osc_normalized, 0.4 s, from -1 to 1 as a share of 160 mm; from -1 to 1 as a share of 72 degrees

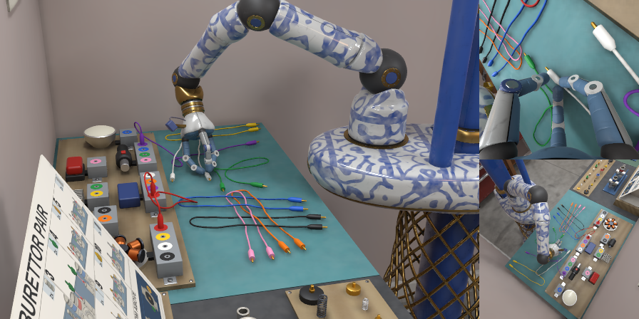R 491 19 838, -25 55 -80, 32 -74 -60, 13, tips 0 -26 147, 10 3 144, -7 1 142. Base. Camera 351 1390 1476, 4 -91 -41, -100 -4 1

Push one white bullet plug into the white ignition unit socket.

[0.001, -0.006, 0.038, 0.000, 0.000, 0.000, 0.68, 0.000, 0.021, 0.000, 0.024, 0.011, -0.004, -0.027, 0.012, -0.003, 0.000, 0.000, 0.000]
